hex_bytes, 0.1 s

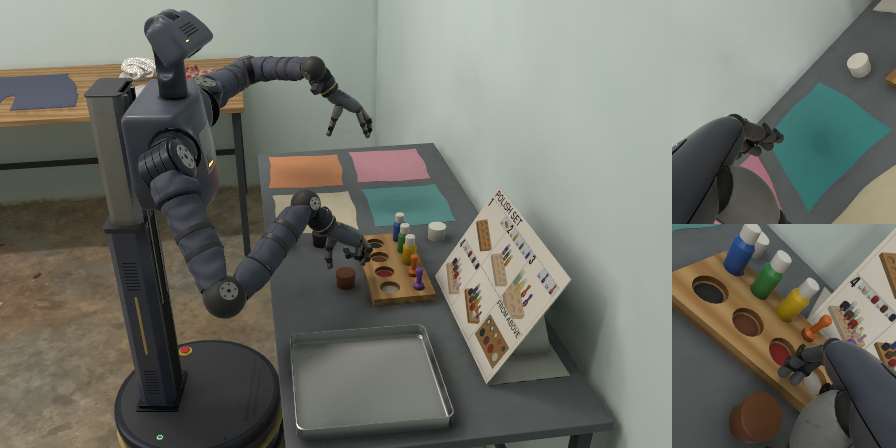R 16 994 1509, 0 100 0, 97 0 25, 70, tips 15 4 124, 23 89 125, 6 89 125, -10 40 66, -21 39 60. L 28 828 1968, 0 100 0, -100 0 9, 96, tips 15 12 123, 21 -106 124, 4 -106 125, -13 -107 122, -28 -104 102. Base. Camera 1070, -1 50 86, 100 1 0

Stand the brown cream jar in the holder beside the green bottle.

8067FE80680080080046C800800800800800800800800800800800800800800800800800800800800800000800800800800800800800800800800800800800800800800800800
